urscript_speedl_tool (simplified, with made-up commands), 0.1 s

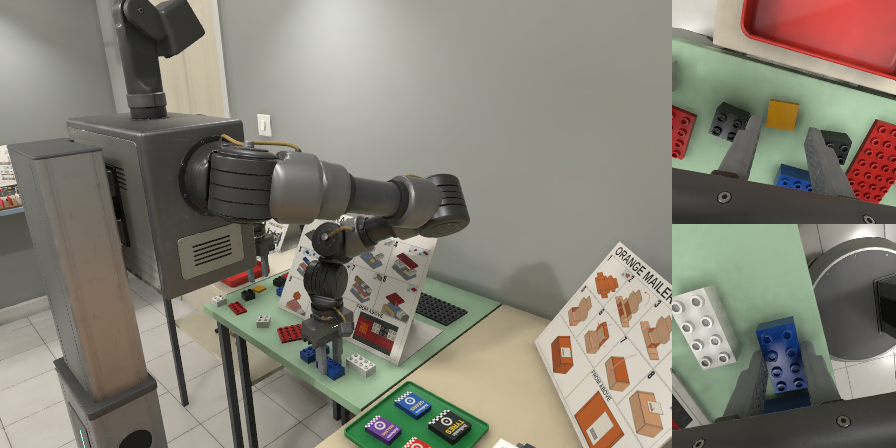R -37 633 875, 0 100 0, -77 0 -64, 31. L -259 603 1287, 0 100 0, 69 0 72, 41. Base. Camera 652, -1 33 94, 100 4 0

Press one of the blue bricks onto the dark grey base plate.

right: speedl(in_tool([0.000, 0.000, 0.000, 0.00, 0.00, 0.00]), a=5)
right: rq_move(255)
left: speedl(in_tool([0.000, 0.000, 0.000, 0.00, 0.00, 0.00]), a=5)
left: rq_move(160)
set_base([0.000, 0.000, 0.00])
